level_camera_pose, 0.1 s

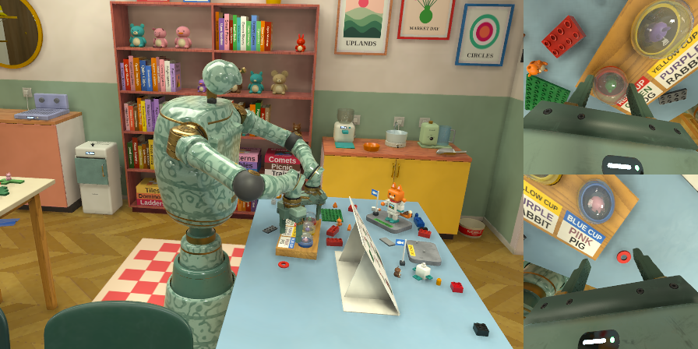R 120 710 1381, 0 100 0, 61 0 -79, 77. L 221 751 1622, -1 100 5, -98 0 -22, 59. Base. Camera 1590, 1 33 95, 100 -2 0
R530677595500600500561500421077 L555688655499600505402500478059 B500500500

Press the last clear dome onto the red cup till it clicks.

L555688656499600505403500477077
